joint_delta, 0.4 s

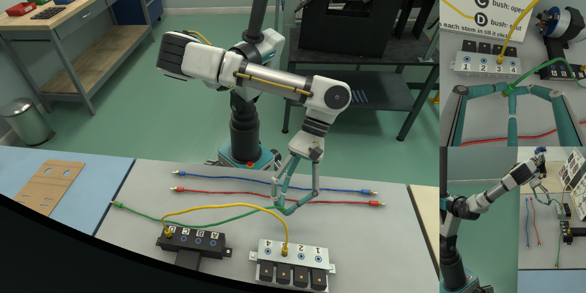R joints -18 135 35 98 -91 93 23, 597 -444 107, 13 -61 -78, -98 -19 -1, 7, tips 0 -17 199, 2 4 195, -7 3 197. Torso joints 164. Base. Camera 814 -771 712, -58 42 -70, 65 76 -8

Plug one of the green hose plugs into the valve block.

R621412373735179407460526t501535485i486474487m515477489 B500500500
